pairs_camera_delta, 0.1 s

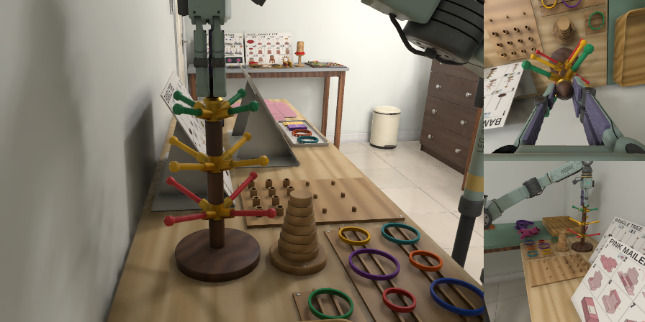R -45 -123 613, 1 94 34, -8 34 -94, 29. Base. Camera 399, 0 -94 -34

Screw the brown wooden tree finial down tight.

position x=-1 y=+0 z=+0 rotation rx=-0.2 ry=+1.4 rz=+0.7 grip=-29
